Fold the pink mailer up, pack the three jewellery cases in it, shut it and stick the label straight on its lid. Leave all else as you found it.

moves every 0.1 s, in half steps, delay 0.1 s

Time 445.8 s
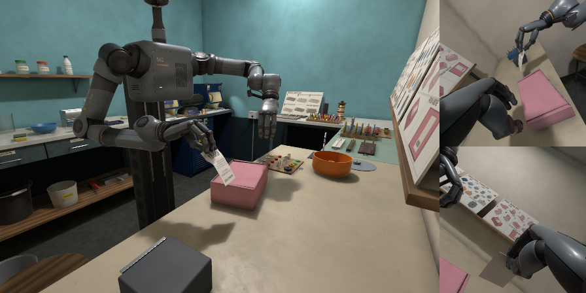C518 R494554391570563467557422474000t517539622i524551624m506553623r487549621e367550449 L542555442498600492520509598032t517477623i526430624m506430624r485429621e541491556

R559496574498494494500t501505499i500495498m500496498r500499500e549524550
R557498574496494494500e550520556
R553502572496494494500
R538518559498496496500
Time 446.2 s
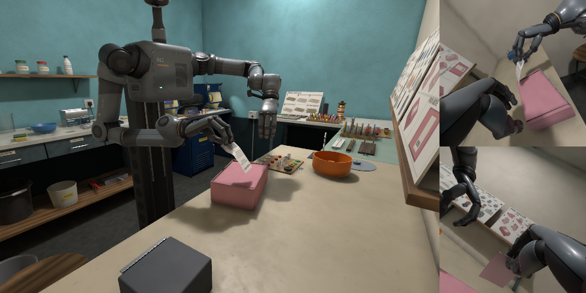C518 R508553407575559469554419477000t517538623i524551624m506553623r487548621e378556460 L542555442498600492520509598032t517477623i526430624m506430624r485429621e541491556

R521534544
R502542524500498498500
R489544509
R484542503
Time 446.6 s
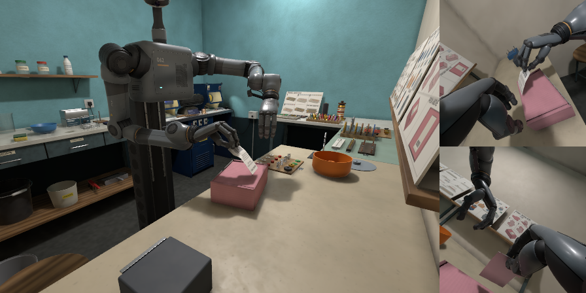C518 R511561416576557470553418479000t517538623i524551624m506553623r487548621e386556476 L542555442498600492520509598032t517477623i526430624m506430624r485429621e541491556

R486536503e495492518 L500500498
R486534505e491494509
R488532505e493496510
R490534503e495498508
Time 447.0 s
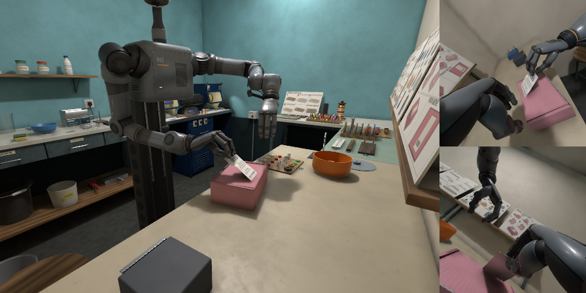C518 R508569417576557470553418479000t517538623i524551624m506553623r487548621e386554481 L542555442498600492520509598032t517477623i526430624m506430624r485429621e541491556

R492534503e498498506
R492534503e498498504
R492532501e496498500
R496520502e498500498
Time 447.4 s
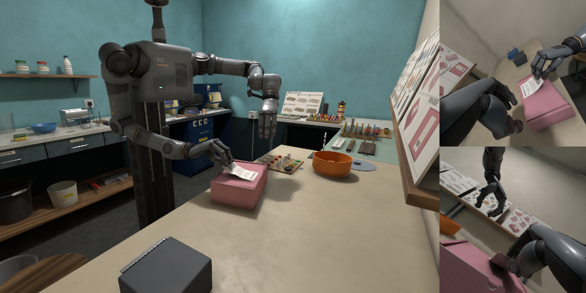C518 R506576418576557470553418479000t517538623i524551624m506553623r487548621e385553483 L542555442498600492520509598032t517477623i526430624m506430624r485429621e541491556

hold
R500500500
hold
hold
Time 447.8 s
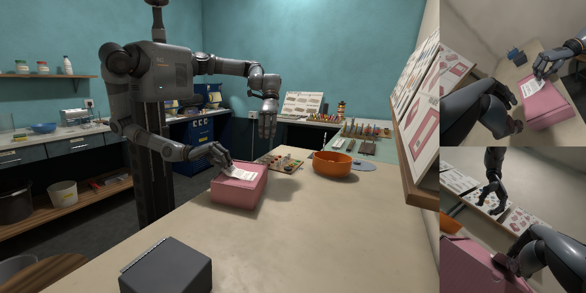C518 R506578418576557470553418479000t517538623i524551624m506553623r487548621e385553482 L542555442498600492520509598032t517477623i526430624m506430624r485429621e541491556

hold
hold
hold
R502500500
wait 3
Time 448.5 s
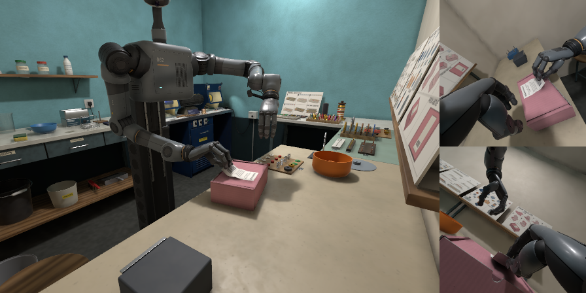C518 R506578418576557470553418479000t517538623i524551624m506553623r487548621e385553482 L542555442498600492520509598032t517477623i526430624m506430624r485429621e541491556

R500498502 L480518467504506496500e505504458
R502498504 L461538431507512490500
R504500504e500498502 L454546416509514489500
R504502504e498498500 L455542423509514491500
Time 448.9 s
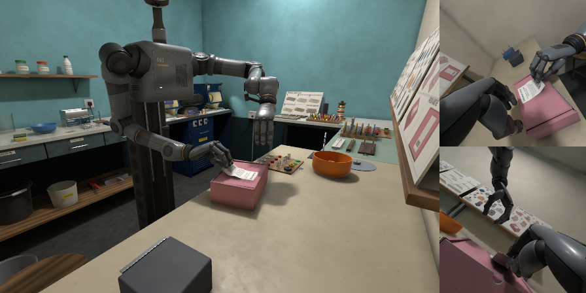C518 R506578419576557470553418479000t517538623i524551624m506553623r487548621e385554483 L537560432502600495526504596032t517477623i526430624m506430624r485429621e542493547

Re498500500 L471524456
L491508487500502498500
hold
hold
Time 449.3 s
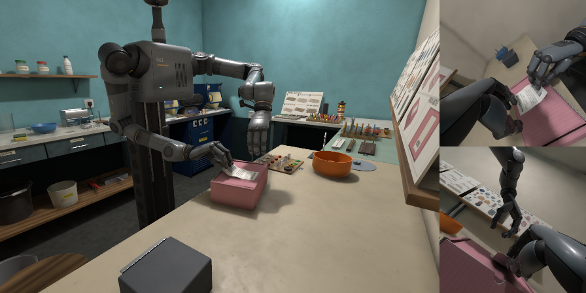C518 R506578419576557470553418479000t517538623i524551624m506553623r487548621e385553483 L532565424505600498531500595032t517477623i526430624m506430624r485429621e541496534

hold
R500500498
hold
R500500500 L500500500
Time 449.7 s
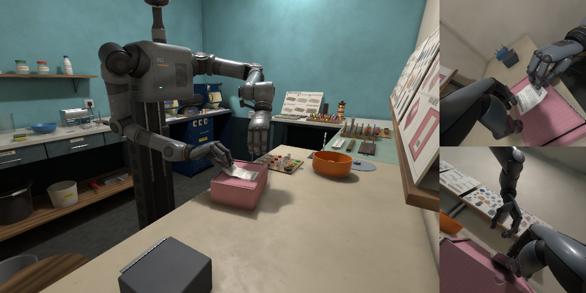C518 R507578419576557470553418479000t517538623i524551624m506553623r487548621e385553483 L532565424505600498531500595032t517477623i526430624m506430624r485429621e541496535

hold
hold
hold
L486518467500502500500
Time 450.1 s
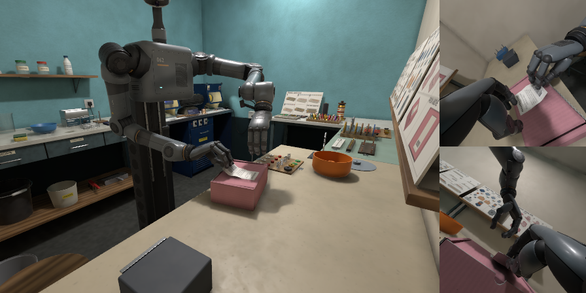C518 R507578419576557470553418479000t517538623i524551624m506553623r487548621e385553483 L532565424505600498531500595032t517477623i526430624m506430624r485429621e541496534

L475536436500506500500
L475546432
L480546442500504498500
L488540467
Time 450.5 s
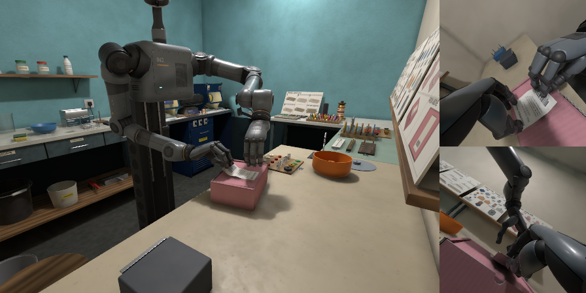C518 R507578419576557470553418479000t517538623i524551624m506553623r487548621e385553483 L528573412504600499534500594032t517477623i526430624m506430624r485429621e537501523

L495534490
L500532500
L500530500
L500518498
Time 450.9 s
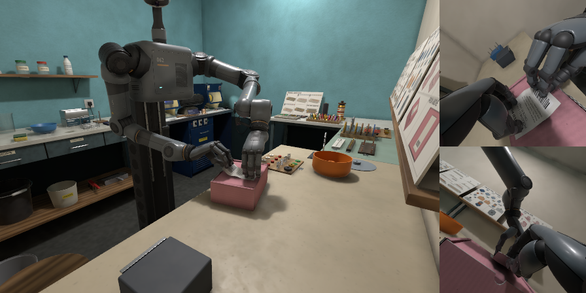C518 R507578419576557470553418479000t517538623i524551624m506552623r487548621e385553483 L526580410505600498534500594031t517478623i526430624m506430624r485429621e533506518

hold
Li500498501
Lt500498500
Rt500505499i500497499m500499500r500499500
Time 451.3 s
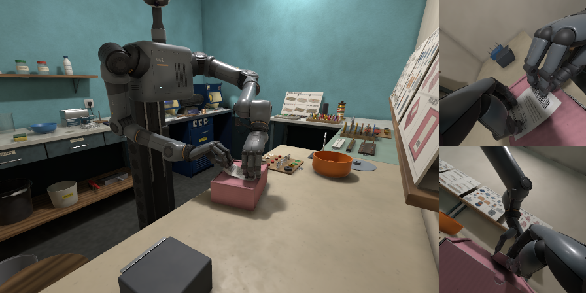C518 R506578419576557470553418479000t517538623i524551624m506552622r487548621e385553483 L526580409505600498534500594032t517478623i526431624m506430624r485429621e533506517

Rt500502500i500499500r500499500 Li500497501
Rt500499500i500501500m500501500r500501500
Rt500498500i500501500m500501500r500502500
Rt500498500i500502500m500502500r500503500 Lt500497500i500496501
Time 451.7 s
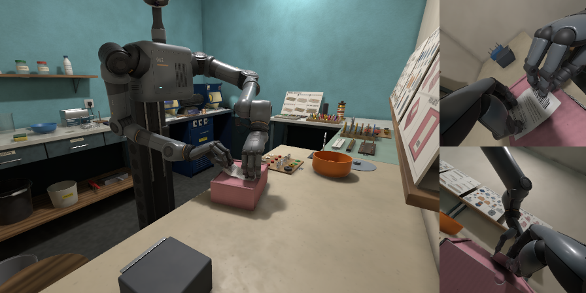C518 R506578419576557470553418479000t516537623i524552624m506552623r487548621e385553483 L526580409505600498534500594032t517478623i526431625m506430624r485429621e533506517

Rt500497500i500503500m500503500r500504500
Rt501494500i501508500m500507500r499508500
Rt501487500i501514500m500512501r499516501
Rt501486499m500512501r499513500 Li500496501
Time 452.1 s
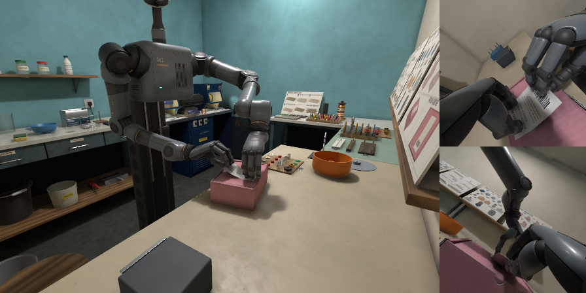C518 R506578419576557470553418479008t516533623i524557624m506557623r487554621e385553483 L526580409505600498534500594031t517478624i526431625m506430624r485429621e533506517

Rt501488499i501508500m500508501r499509500
Rt501492499m500504501r500505500 Li500495500
Rt501495500 Lt500497500
Ri500501500
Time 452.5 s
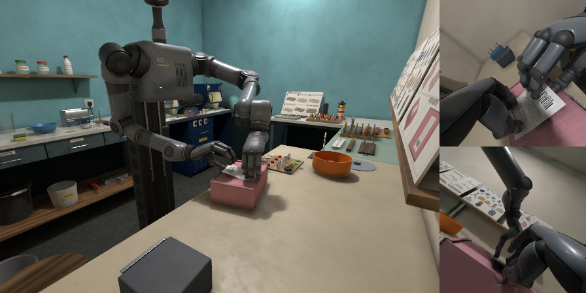C518 R507578419577557470553418479031t517520623i525567624m506567624r486567621e386554482 L526580409505600498534500594032t517477624i526430625m506430624r485429621e533506517

Rt500499500r500501500 Li500496501
Rt500501501 Li500497501
Rt499503501 Li500498501
R500502498t499505501
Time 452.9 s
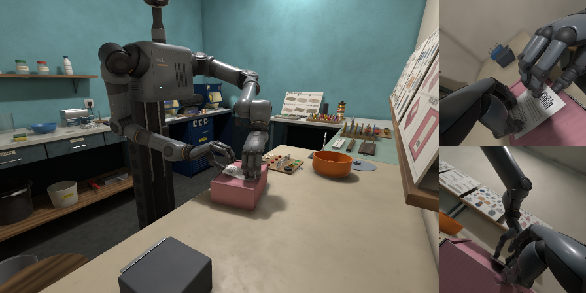C518 R506578419576557470553418479032t517519623i525568624m506568624r486568621e385553483 L526580409505600498534500594032t517477624i526428625m506430624r485429621e533506517

R488502503t499506500
R473500506e470490504 Li500498500
R464498505e458488499
R460496499e454488497
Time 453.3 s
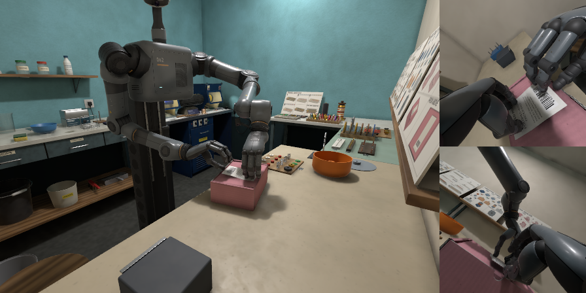C518 R502577421576557470553418479027t516525623i525568624m506568624r486568621e382552483 L526580409505600498534500594032t517477624i526428625m506430624r485429621e533506517

R458486477e453492481 Li500499500
R457476453 Li500499501
R458470441 Li500500501
R458470439
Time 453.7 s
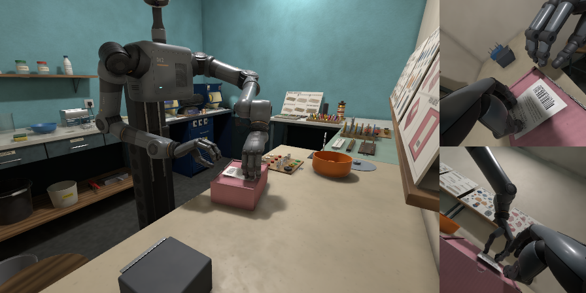C518 R492573415576557470553418479026t516525623i525568624m506568624r486568621e372550479 L526580409505600498534500594032t517477624i526428625m506430624r485429621e533506517

R458470441 Lt500497499
R458468441
R458468441
R462472443 L502512502
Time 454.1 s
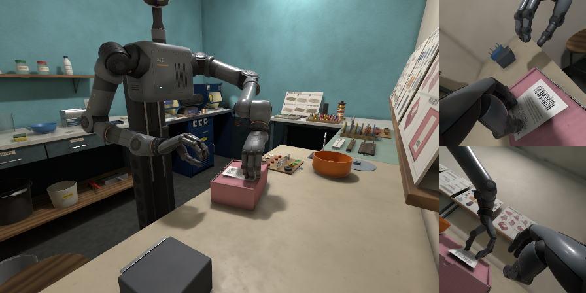C518 R482566401576557470553418479026t516525623i525568624m506568624r486568621e362548468 L526580409505600497534501594029t517475623i526430625m506430624r485429621e533507517

R478484464 L500496504t500501500i500498500
L496478506t500502500
R500500500 L481468509e511478511
L467472516i500501500
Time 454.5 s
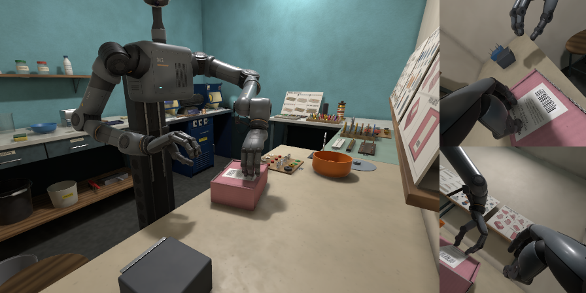C518 R479563395576557470553418479026t516525623i525568624m506568624r486568621e357545462 L525577410505600498534500594030t517476623i526428625m506430624r485429621e534506518

L459488517t500501501
L463504513
L477518508
R502500500 L494526504
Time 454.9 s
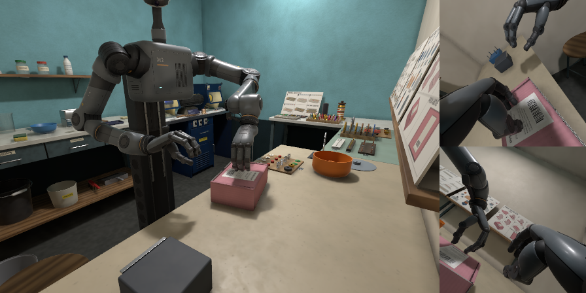C518 R478563395576557470553418479026t516525623i525568624m506568624r486568621e357545463 L517576413505600498534500594031t517477624i526429625m506430624r485429621e536504521

L500530500
L500528500
L500516500
L500510502i500499500
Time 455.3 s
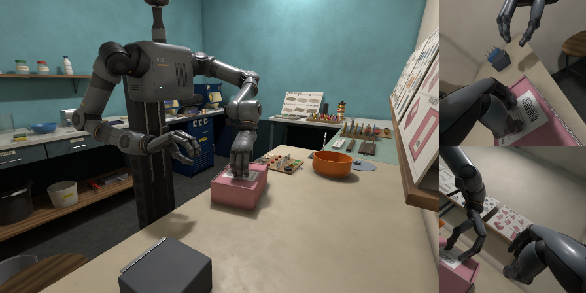C518 R478562396576557470553418479026t516525623i525568624m506568624r486568621e357545463 L517581413505600498534500594031t517477624i526430625m506430624r485429621e534507521

L500494502
L496476504t501500499
L483466507
L467472514
